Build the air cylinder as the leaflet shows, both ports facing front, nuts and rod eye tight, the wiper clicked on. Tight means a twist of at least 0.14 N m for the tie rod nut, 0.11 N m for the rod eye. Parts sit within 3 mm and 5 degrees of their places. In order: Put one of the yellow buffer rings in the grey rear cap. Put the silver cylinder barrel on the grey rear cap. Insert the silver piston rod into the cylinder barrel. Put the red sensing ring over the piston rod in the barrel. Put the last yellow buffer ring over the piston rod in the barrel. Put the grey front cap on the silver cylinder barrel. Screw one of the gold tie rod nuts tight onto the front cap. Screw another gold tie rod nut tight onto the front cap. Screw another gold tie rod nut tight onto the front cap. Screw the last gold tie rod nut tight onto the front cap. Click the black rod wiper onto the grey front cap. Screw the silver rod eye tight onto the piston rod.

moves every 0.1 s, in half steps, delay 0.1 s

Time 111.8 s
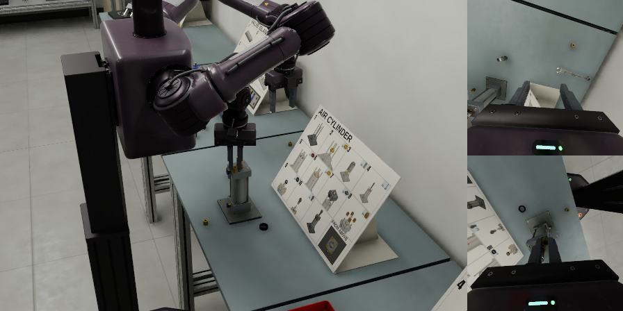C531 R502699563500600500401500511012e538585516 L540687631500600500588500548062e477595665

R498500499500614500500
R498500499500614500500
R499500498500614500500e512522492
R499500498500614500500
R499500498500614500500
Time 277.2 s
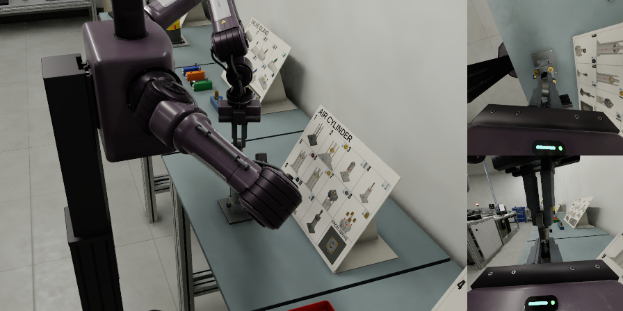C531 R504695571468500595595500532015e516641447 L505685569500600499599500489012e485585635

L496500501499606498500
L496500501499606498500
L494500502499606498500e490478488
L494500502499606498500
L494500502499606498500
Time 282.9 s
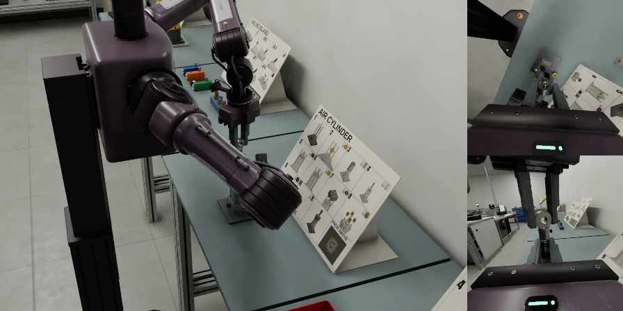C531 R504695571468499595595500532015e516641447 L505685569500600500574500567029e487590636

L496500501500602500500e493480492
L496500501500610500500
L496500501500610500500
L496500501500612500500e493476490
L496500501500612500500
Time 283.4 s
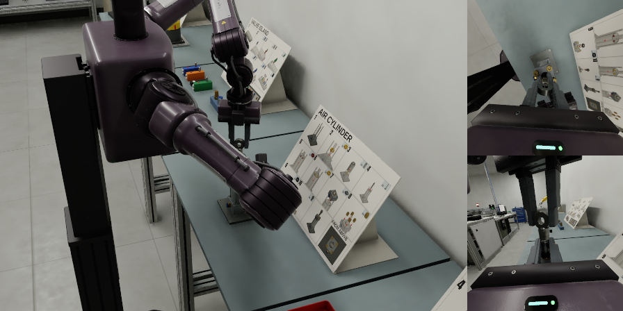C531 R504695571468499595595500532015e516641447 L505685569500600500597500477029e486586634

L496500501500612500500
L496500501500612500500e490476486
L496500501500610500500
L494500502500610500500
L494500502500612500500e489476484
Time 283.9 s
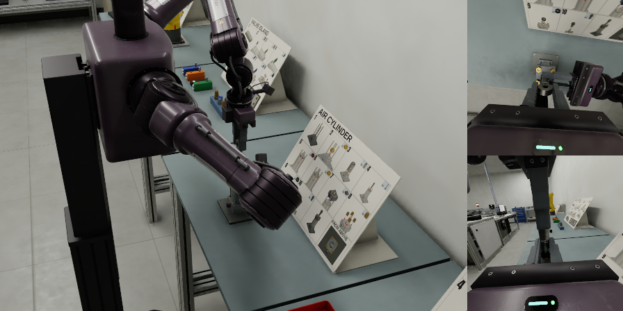C531 R504695571468499595595500532015e516641447 L505685569500600500526500403029e483579631

L494500502500612500500
L494500502500612500500
L494500502500612500500e488478481
L494500502500610500500
L494500502500610500500
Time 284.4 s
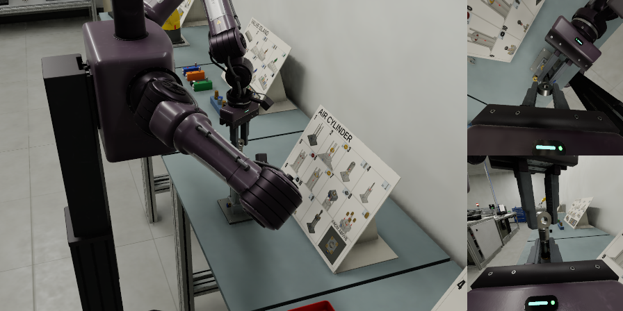C531 R504695571468500595595500532015e516641447 L505685569500600500427500431029e480572626

L494500502500612500500e488478474
L497500503502612499500
L497500503502612499500
L497500503500610500500
L497500503500610500500e485480469
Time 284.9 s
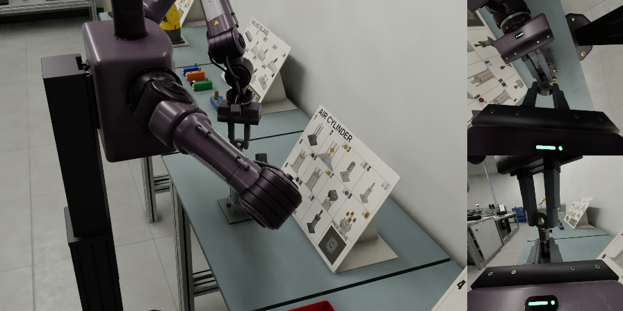C531 R504695571468500595595500532015e517641448 L505685569500600500405500531029e476566620

L497500503502586499500
L496500501502540499500
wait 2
L497500503500500500515
L497500503500500500510
hold
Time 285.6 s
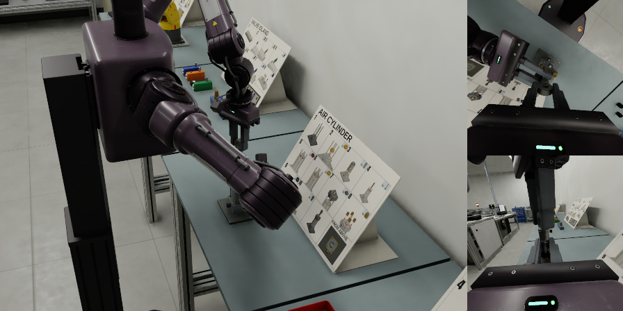C531 R504695571468499595595500532015e517641447 L505685569500600500431500573029e473562616

hold
hold
hold
L498498501500492500500
L498498501500452500500
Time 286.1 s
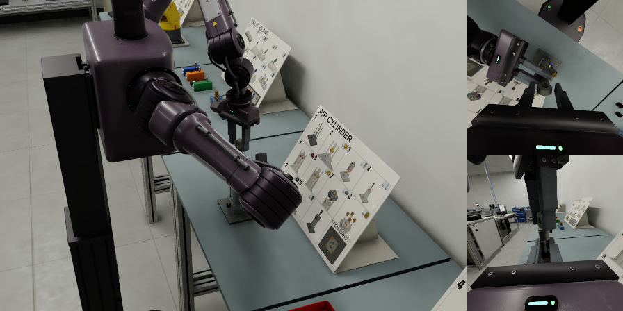C531 R504695571468499595595500532015e517641447 L505685569500600500431500573039e473562616

L498498501500410500500
L498500501500392500500
L496500501500390500500
L496498501500390500500e514520519
L496498501499390498500
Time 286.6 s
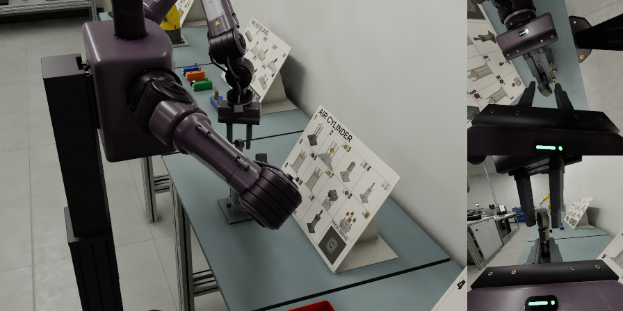C531 R504695571468499595595500532015e517641447 L505685569500600500400500502039e477567622

L496500501499390498500
L496500501500388500500
L499500502500388500500e513522515
L498500501500388500500
L496498501500388500500
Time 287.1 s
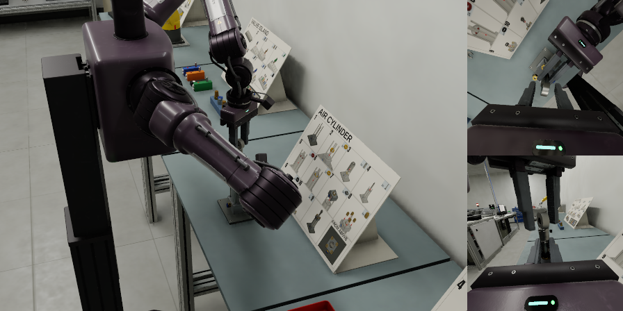C531 R504695571468499595595500532015e516641447 L505685569500600500450500413039e481573627

L496498501500390500500e513524515
L496500501500390500500
L498500501500388500500e512522511
L498498501500388500500
L496498501500390500500
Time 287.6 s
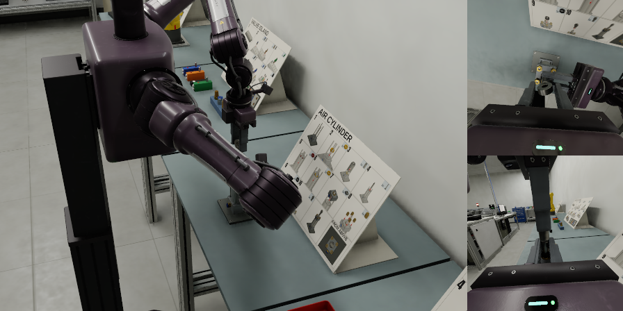C531 R504695571468499595595500532015e516641447 L505685569500600500552500415039e484580631

L496500501500390500500e509524510
L497500503500388500500
L497498503500388500500
L498498501500390500500e508520506
L496500501500390500500
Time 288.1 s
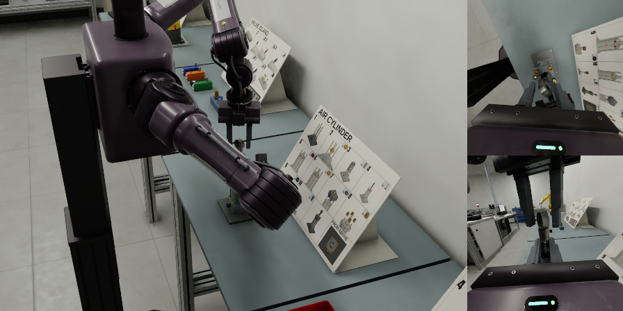C531 R504695571468499595595500532015e516641447 L505685569500600500600500505039e486587635

L496500501500396500461
L496500501500436500500
hold
L496498501500498500500
hold
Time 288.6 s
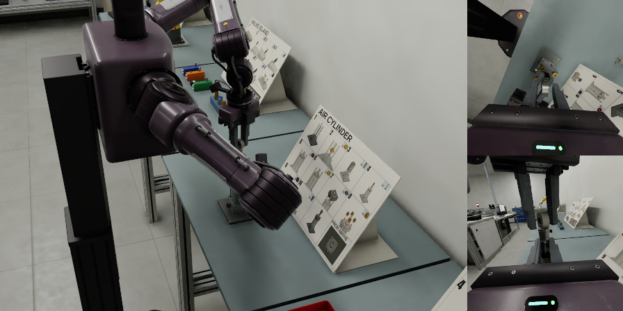C531 R504695571468499595595500532015e516641447 L505685569500600500572500569022e488591636

hold
L496498501500508500500
L496498501500548500500e496486495
L498500501500590500500
L496500501500608500500
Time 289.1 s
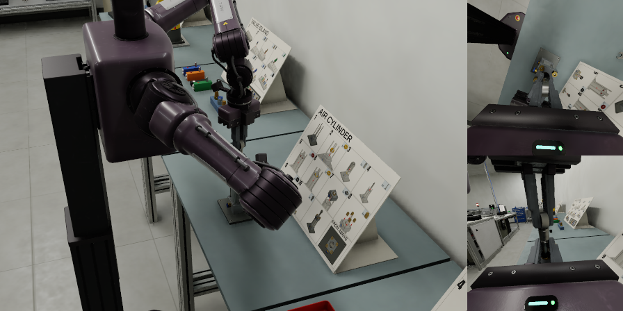C531 R504695571468499595595500532015e516641447 L505685569500600500577500563012e487590636

L496500501500610500500e493476490
L496500501500610500500
L496500501500612500500
L496500501500612500500e490476488
L496500501500612500500
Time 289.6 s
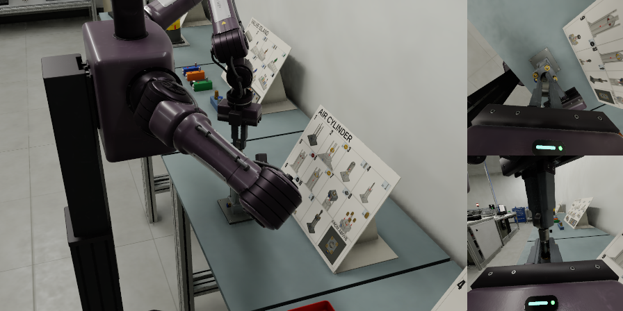C531 R504695571468499595595500532015e516641447 L505685569500600500594500466012e485584633

L496500501500612500500
L496500501500612500500e490476486
L494500502500610500500
L494500502500610500500
L494500502500612500500e491478482
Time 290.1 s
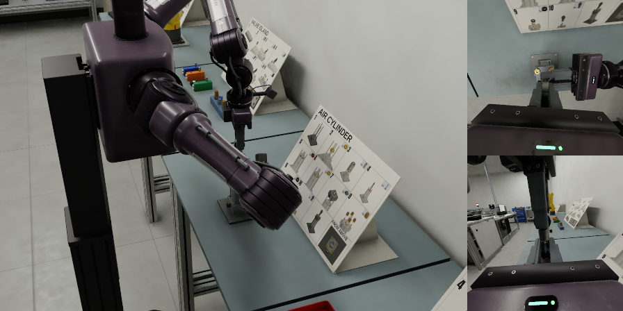C531 R504695571468499595595500532015e516641447 L505685569500600500505500400012e482577629

L494500502500612500500
L494500502500610500500
L494500502500612500500e487478477
L496500501500612500500
L496500501500612500500
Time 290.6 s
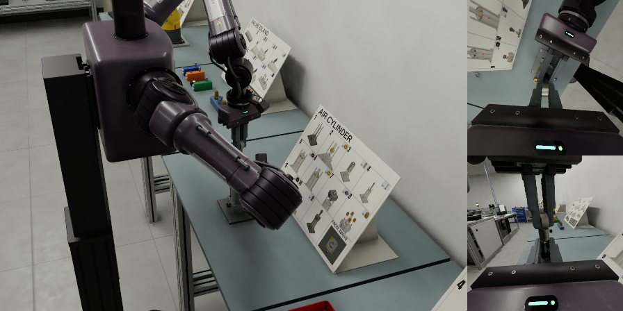C531 R504695571468500595595500532015e516641447 L505685569500600500414500448012e479570625

L497500503500612500500
L497500503502610499500e485478471
L497500503502610499500
L496500501502602499500
L497500503500564500500
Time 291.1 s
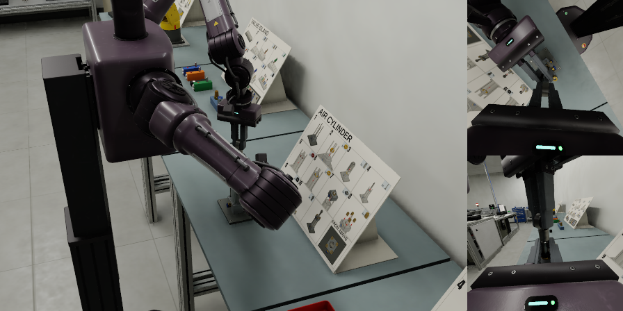C531 R504695571468499595595500532015e516641447 L505686569500600500413500550012e475564618

L497498503500522500500
hold
hold
L496498501502500499527
hold
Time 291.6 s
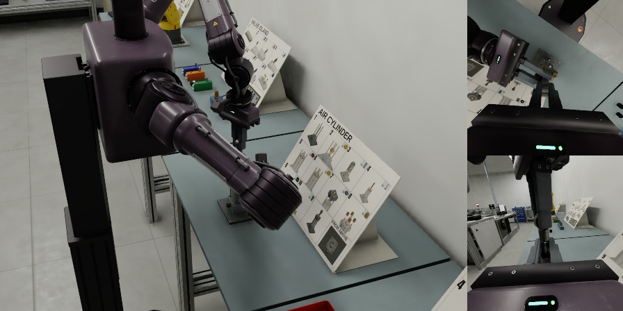C531 R504695571468500595595500532015e516641447 L505686569500600500431501573012e474563617

hold
hold
hold
L499500502500500500500
hold
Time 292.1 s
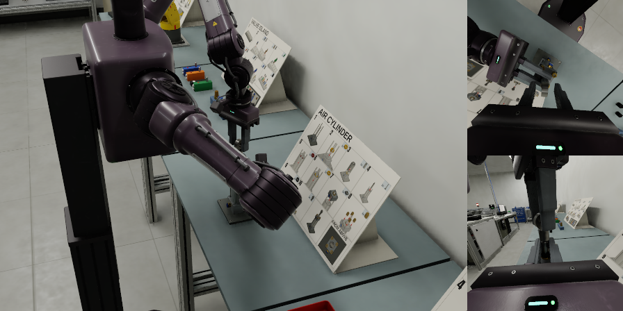C531 R504695571468499595595500532015e516641447 L504685569500600500431500573038e474563616

hold
L498498501500474500500
L496498501500428500500e512510511
L496498501500398500500
L496500501500392500500
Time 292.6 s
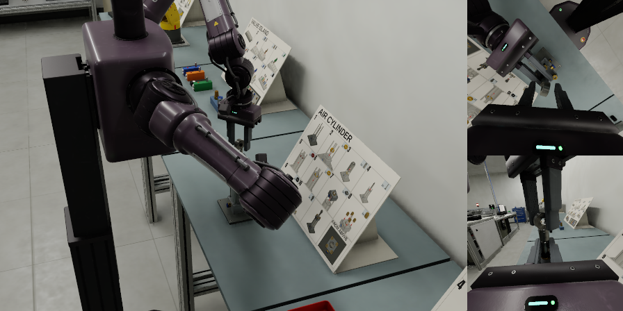C531 R504695571468499595595500532015e516641447 L505685569500600500410500543039e475564618

L498500501499390498500
L496500501499388498500e514522521
L496498501500388500500
L496498501500390500500
L498500501500390500500e514524519
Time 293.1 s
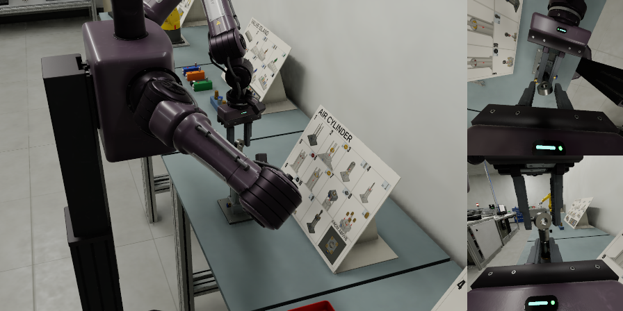C531 R504695571468499595595500532015e516641447 L505686569500600500413500451039e479570624

L498500501500388500500
L496498501500388500500
L496498501499388498500e511522516
L496500501499390498500
L496500501500390500500
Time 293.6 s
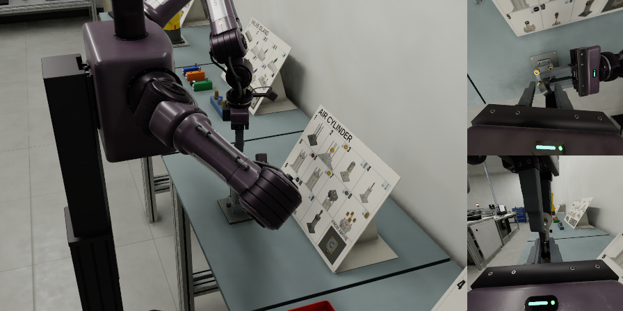C531 R504695571468499595595500532015e516641447 L505685569500600500501500400039e482577630

L498500501500388500500e512524511
L498498501500388500500
L496498501500390500500
L497500503500390500500e509522510
L496500501500390500500
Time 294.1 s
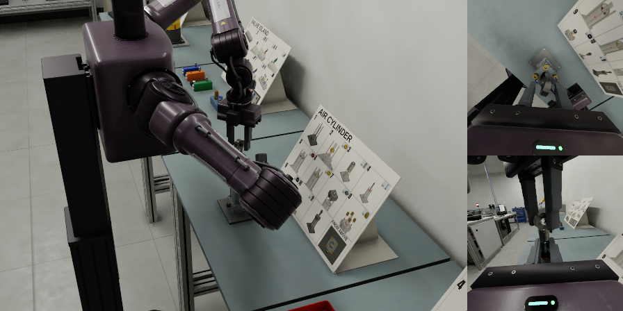C531 R504695571468499595595500532015e516641447 L505686569500600500593500463039e485584633

L496498501500388500500
L496500501500388500500e509522508
L498500501500388500500
L498498501500414500461
L496500501500460500500
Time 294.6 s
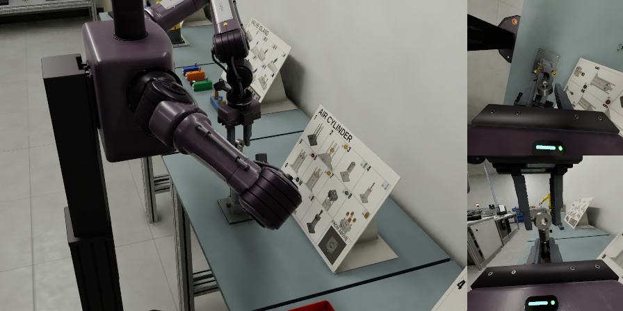C531 R504695571468499595595500532015e516641447 L505686569500600500579500562039e488590636

hold
hold
hold
hold
hold
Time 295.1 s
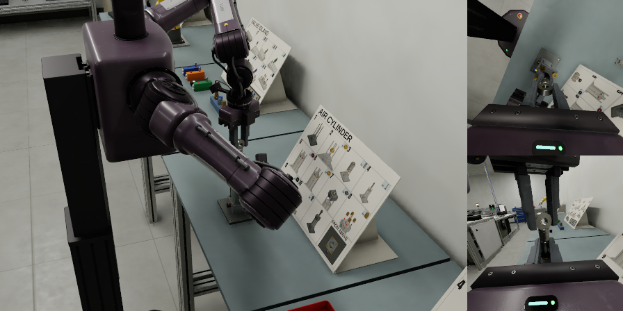C531 R504695571468499595595500532015e516641447 L505686569500600500572500569029e488591636

hold
L496498501500526500500
L496498501500572500500e494482495
L496498501500602500500
L496498501500610500500e491476492
L496498501500610500500
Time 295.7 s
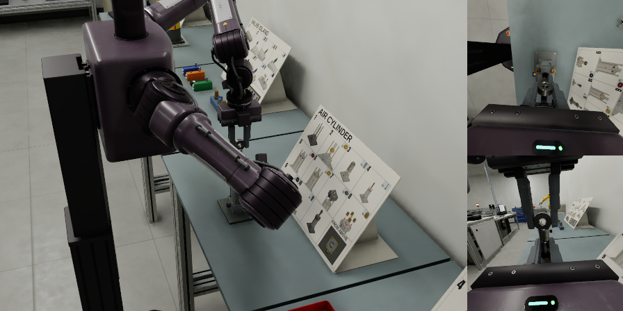C531 R504695571468499595595500532015e516641447 L505686569500600500598500519029e487588635

L496498501500612500500
L496498501500612500500e491476490
L496498501500612500500
L496498501500610500500e490476486
L496498501500610500500
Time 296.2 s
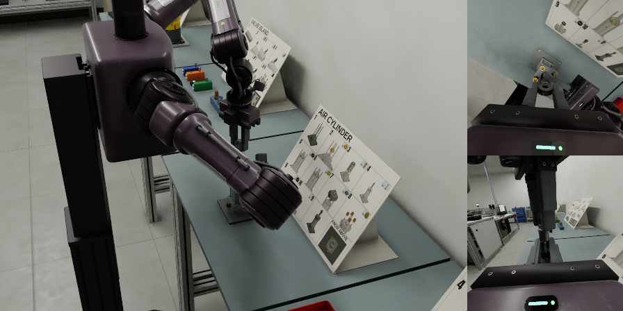C531 R504695571468499595595500532015e516641447 L505686569500600500571500430029e485582632

L496498501500612500500
L496498501500612500500e489476484
L496498501500610500500
L496498501500610500500
L496498501500612500500e488476479
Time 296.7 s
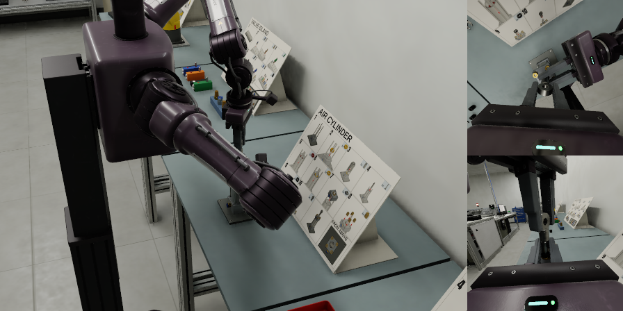C531 R504695571468499595595500532015e516641447 L505686569500600500463500407029e482575628

L496498501500612500500
L496498501500610500500
L496498501502612499500
L496498501500612500500e486476473
L497498503500610500500
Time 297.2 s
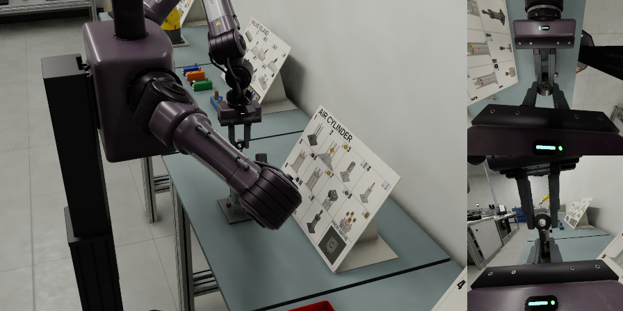C531 R504695571468499595595500532015e516641447 L505686569500600500401500489029e478569623

L496498501500610500500
L496498501502612499500
L496498501500586500500
L497498503500540500500
hold
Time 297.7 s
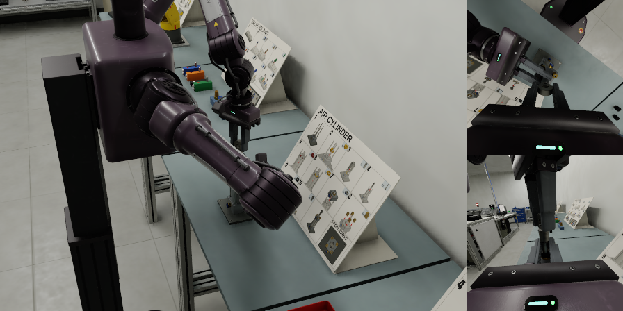C531 R504695571468499595595500532015e516641447 L505686569500600500430500572029e474564617

hold
L497498503500500500515
L496498501500500500510
hold
hold
hold
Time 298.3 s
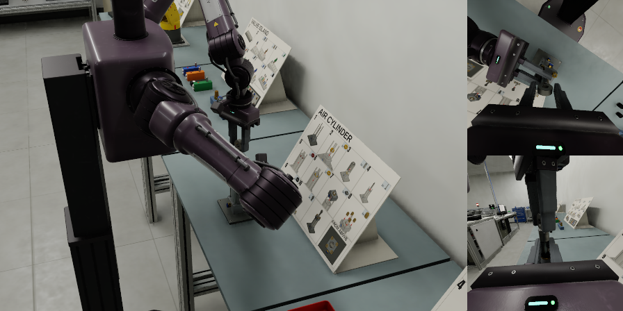C531 R504695571468499595595500532015e517641447 L505686569500600500431500573036e474563617

hold
L499500502500492500500e500500494
L499500502500452500500
L498498501500410500500
L496498501500392500500
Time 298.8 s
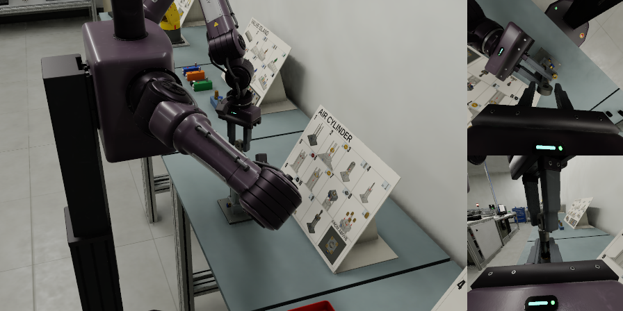C531 R504695571468499595595500532015e516641447 L505686569500600500415500553039e475564617

L496500501500388500500
L496500501499390498500e516520518
L496498501499390498500
L496498501500388500500
L498500501500388500500e515526516
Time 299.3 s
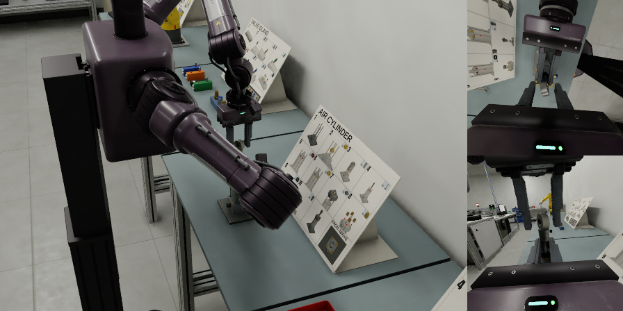C531 R504695571468499595595500532015e517641448 L505686569500600500413500451039e479570624

L499500502500390500500
L496498501500390500500
L496498501500388500500e512522513
L497500503500388500500
L498500501500390500500
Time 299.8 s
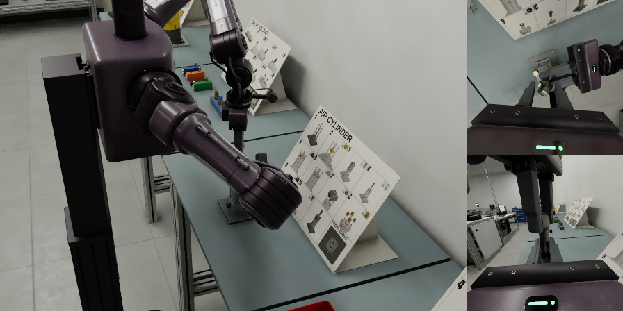C531 R504695571468499595595500532015e516641447 L505686569500600500491500400039e482577629

L498500501500390500500e512524511
L496498501500388500500
L496498501500388500500
L496500501500388500500e509522510
L496500501500390500500
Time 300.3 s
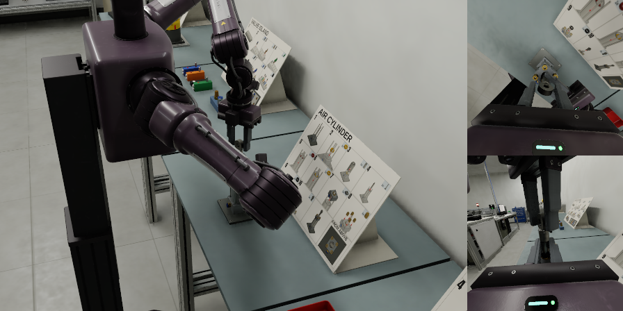C531 R504695571468499595595500532015e516641447 L505686569500600500589500453039e485584633

L496498501500390500500
L498500501500390500500e509522508
L499500502500388500500
L496498501500396500461
L496498501500436500500
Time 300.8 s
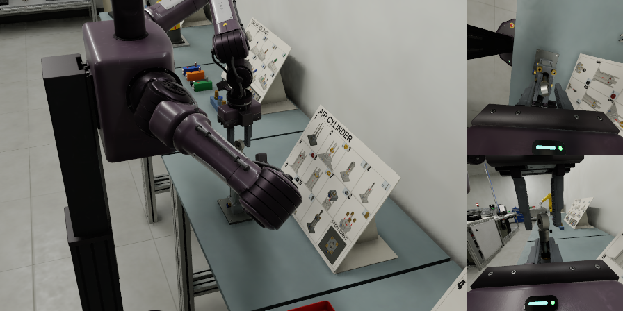C531 R504695571468499595595500532015e516641447 L505686569500600500584500555039e487590636

hold
L496500501500498500500
hold
hold
L496500501500508500500
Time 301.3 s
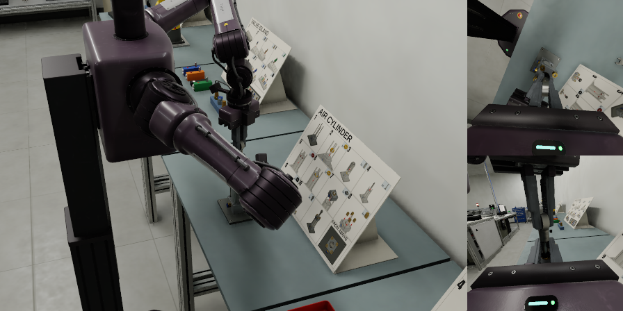C531 R504695571468499595595500532015e516641447 L505686569500600500572500569012e488592636

L496500501500548500500e496486495
L496500501500590500500
L496500501500608500500
L496500501500610500500e493478490
L496500501500610500500
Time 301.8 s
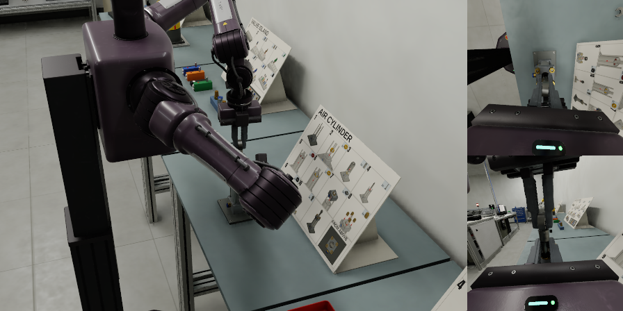C531 R504695571468499595595500532015e516641447 L505686569500600500598500519012e487588635

L496500501500612500500
L496500501500612500500e492476488
L496500501500612500500
L496500501500612500500
L496500501500612500500e489476484
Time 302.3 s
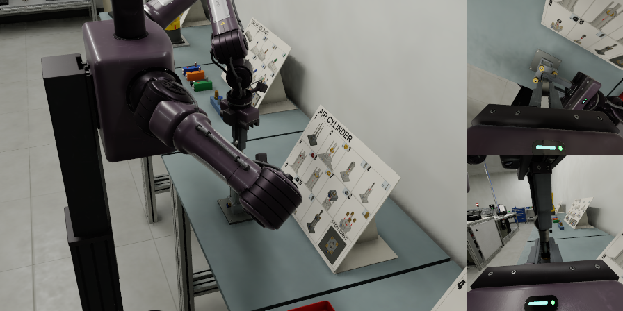C531 R504695571468499595595500532015e516641447 L505686569500600500555500416012e485581632

L496500501500610500500
L496500501500612500500
L496500501500612500500e491478482
L496500501500610500500
L496500501500612500500
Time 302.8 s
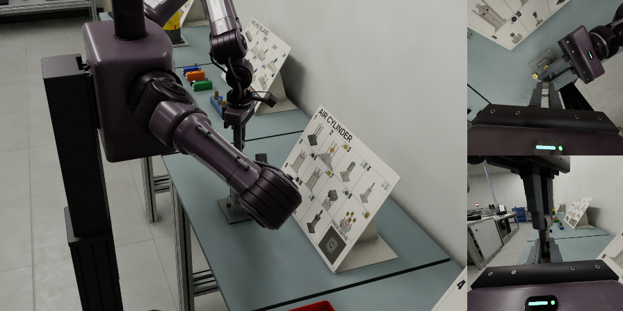C531 R504695571468499595595500532015e516641447 L505686569500600500453500412012e481575628

L496500501500612500500e488476479
L496500501500612500500
L496500501500612500500
L497500503500612500500
L497500503500612500500e486478473
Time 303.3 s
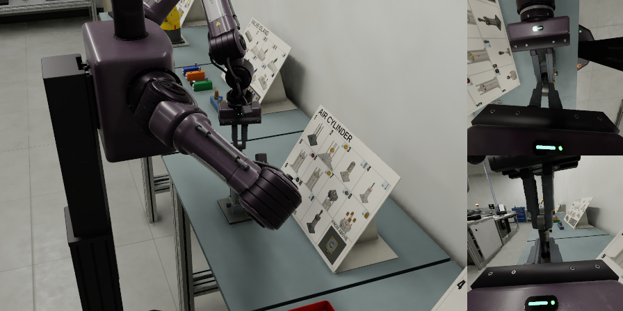C531 R504695571469500595595500531015e516641447 L505686569500600500401500488012e478569622

L496500501500610500500
L496500501500602500500
L496500501500564500500
L496500501500522500500
hold
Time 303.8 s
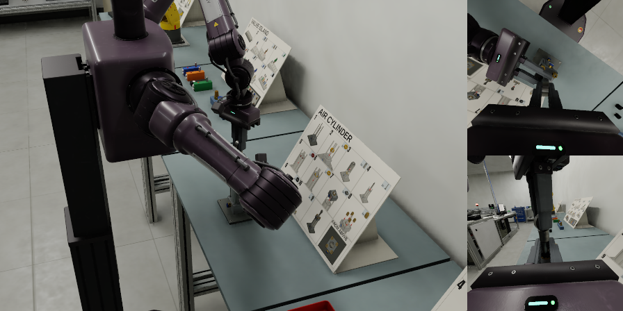C531 R504695571469500595595500531015e516641447 L505686569500600500430500571012e474563616

hold
L496500501500500500527
hold
hold
hold
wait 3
